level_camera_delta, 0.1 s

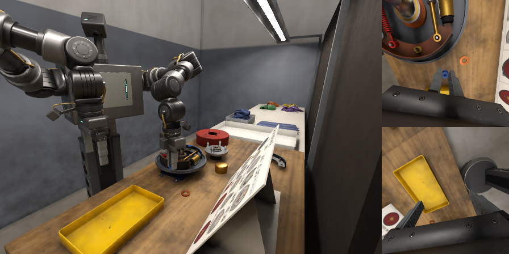R -285 235 507, 0 100 0, -72 0 70, 110. L -65 327 619, 0 100 1, 61 1 -79, 17. Base. Camera 425, 0 27 96, 100 -2 0

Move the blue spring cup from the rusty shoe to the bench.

R500499501 L503538472499515500484 B500500500
